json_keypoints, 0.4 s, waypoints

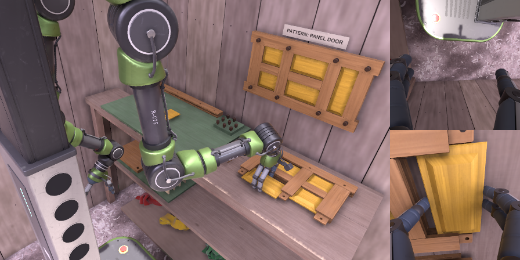R 493 -375 869, -3 0 -100, -100 1 3, 79, tips 0 -47 145, 12 49 146, -12 49 146. L 109 220 619, -17 0 -98, -98 0 17, 126, tips 0 75 145, 12 -74 147, -12 -74 147. Base. Camera -263 -681 1574, 63 56 -54, 69 -73 5
{"right": {"points": [495.9, -374.4, 988.7, 542.3, -375.1, 867.5, 443.4, -374.4, 870.0], "thumb": [0.0, -47.3, 144.8], "index": [11.5, 48.8, 146.4], "middle": [-11.5, 48.7, 146.4]}, "left": {"points": [130.2, 220.2, 736.9, 37.4, 220.4, 631.4, 181.3, 220.4, 606.0], "thumb": [0.0, 75.2, 145.4], "index": [11.5, -74.1, 146.5], "middle": [-11.5, -74.1, 146.5]}, "base": [0.0, 0.0, 0.000]}

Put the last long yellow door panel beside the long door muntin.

{"right": {"points": [496.0, -374.2, 987.8, 547.1, -375.0, 866.6, 439.3, -374.2, 869.1], "thumb": [0.0, -52.6, 144.8], "index": [11.5, 53.5, 146.2], "middle": [-11.5, 53.4, 146.2]}, "left": {"points": [130.1, 221.5, 736.8, 37.6, 220.9, 631.0, 181.5, 220.7, 606.1]}, "base": [0.1, -0.2, 0.000]}
